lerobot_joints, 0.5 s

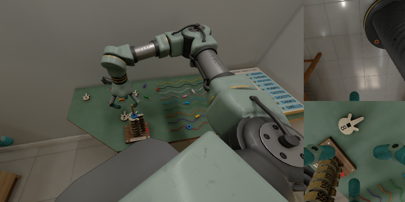R joints 93 36 -99 109 -121 99 -50, 466 -150 127, -1 0 -100, 4 -100 0, 58, tips 0 -37 139, 32 18 139, -32 18 138. L joints 125 54 -94 126 -101 120 -58, 348 241 339, 0 0 -100, 0 -100 0, 142, tips 0 82 147, 71 -41 147, -71 -41 147. Torso joints 327. Base. Head -34 50. Camera 89 -43 597, 53 -36 -77, -56 -83 0
{"right_j1.pos": 92.8, "right_j2.pos": 35.6, "right_j3.pos": -98.9, "right_j4.pos": 108.9, "right_j5.pos": -120.5, "right_j6.pos": 99.1, "right_j7.pos": -49.8, "right_grip.pos": 41, "right_thumb_x.pos": 0.0, "right_thumb_y.pos": -36.8, "right_thumb_z.pos": 139.1, "right_index_x.pos": 31.8, "right_index_y.pos": 18.0, "right_index_z.pos": 138.5, "right_middle_x.pos": -32.2, "right_middle_y.pos": 18.3, "right_middle_z.pos": 138.1, "left_j1.pos": 124.8, "left_j2.pos": 54.0, "left_j3.pos": -94.1, "left_j4.pos": 125.6, "left_j5.pos": -100.7, "left_j6.pos": 120.4, "left_j7.pos": -58.2, "left_grip.pos": 100, "left_thumb_x.pos": 0.0, "left_thumb_y.pos": 82.0, "left_thumb_z.pos": 146.6, "left_index_x.pos": 71.1, "left_index_y.pos": -41.0, "left_index_z.pos": 146.5, "left_middle_x.pos": -71.1, "left_middle_y.pos": -41.0, "left_middle_z.pos": 146.5, "t1.pos": 327.2, "forward.pos": 0.0, "left.pos": 0.0, "turn_left.pos": 0.0, "pan.pos": -34.3, "tilt.pos": 50.2}

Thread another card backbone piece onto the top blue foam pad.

{"right_j1.pos": 90.0, "right_j2.pos": 32.2, "right_j3.pos": -103.2, "right_j4.pos": 107.2, "right_j5.pos": -121.4, "right_j6.pos": 92.2, "right_j7.pos": -68.6, "right_grip.pos": 41, "right_thumb_x.pos": 0.0, "right_thumb_y.pos": -36.9, "right_thumb_z.pos": 139.5, "right_index_x.pos": 32.2, "right_index_y.pos": 18.2, "right_index_z.pos": 138.6, "right_middle_x.pos": -32.5, "right_middle_y.pos": 18.3, "right_middle_z.pos": 138.2, "left_j1.pos": 124.8, "left_j2.pos": 54.0, "left_j3.pos": -94.1, "left_j4.pos": 125.6, "left_j5.pos": -100.6, "left_j6.pos": 120.4, "left_j7.pos": -58.2, "left_grip.pos": 100, "left_thumb_x.pos": 0.0, "left_thumb_y.pos": 82.0, "left_thumb_z.pos": 146.6, "left_index_x.pos": 71.1, "left_index_y.pos": -41.0, "left_index_z.pos": 146.5, "left_middle_x.pos": -71.1, "left_middle_y.pos": -41.0, "left_middle_z.pos": 146.5, "t1.pos": 327.2, "forward.pos": 0.1, "left.pos": 0.1, "turn_left.pos": 0.0, "pan.pos": -34.3, "tilt.pos": 50.2}
